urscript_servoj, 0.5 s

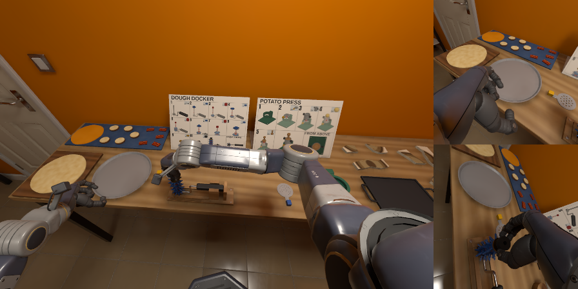R joints 15 66 -86 88 43 -63 41, 500 73 145, 0 0 -100, 81 59 0, 22, tips 15 29 124, 24 66 125, 6 65 125, -10 41 57, -22 41 52. L joints 104 51 -100 116 41 -48 64, 465 314 170, 37 -49 -79, -81 -59 -1, 29, tips 16 -16 107, 16 -77 107, 6 -44 74, -10 -40 66, -22 -39 60. Torso joints 692. Base. Head -12 46. Camera 112 -16 694, 68 -15 -72, -21 -98 0
servoj([0.2544, 1.1510, -1.4988, 1.5386, 0.7419, -1.1039, 0.7128]) # right
rq_move(198) # right
set_thumb([0.015, 0.029, 0.124]) # right
set_index([0.024, 0.066, 0.125]) # right
set_middle([0.006, 0.065, 0.125]) # right
set_ring([-0.010, 0.041, 0.057]) # right
set_little([-0.022, 0.041, 0.052]) # right
servoj([1.8174, 0.8929, -1.7425, 2.0194, 0.7227, -0.8406, 1.1145]) # left
rq_move(177) # left
set_thumb([0.016, -0.016, 0.107]) # left
set_index([0.016, -0.077, 0.107]) # left
set_middle([0.006, -0.044, 0.074]) # left
set_ring([-0.010, -0.040, 0.066]) # left
set_little([-0.022, -0.039, 0.060]) # left
set_torso([0.692])
set_base([0.000, 0.000, 0.0000])
set_head([-0.2126, 0.7977])

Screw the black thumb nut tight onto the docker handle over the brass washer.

servoj([-0.1042, 1.1183, -1.3596, 1.3525, 0.4337, -1.7297, 1.6407]) # right
rq_move(240) # right
set_thumb([0.019, 0.057, 0.114]) # right
set_index([0.022, 0.051, 0.120]) # right
set_middle([0.006, 0.052, 0.120]) # right
set_ring([-0.010, 0.043, 0.056]) # right
set_little([-0.021, 0.041, 0.051]) # right
servoj([1.8180, 0.8927, -1.7428, 2.0205, 0.7218, -0.8409, 1.1149]) # left
set_middle([0.006, -0.044, 0.073]) # left
set_little([-0.021, -0.039, 0.059]) # left
set_base([0.000, 0.000, -0.0002])
